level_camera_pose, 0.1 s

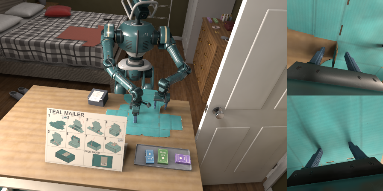R 10 958 987, 0 100 0, -6 0 -100, 84. L 183 936 1073, -1 100 1, -100 -1 7, 64. Base. Camera 973, 4 61 79, 100 -7 0
R502740497500600500494500400084 L546734518499600501400499507064 B500500500

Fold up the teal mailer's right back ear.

R502744497500600500493500400084 L546735518499600501400499507064
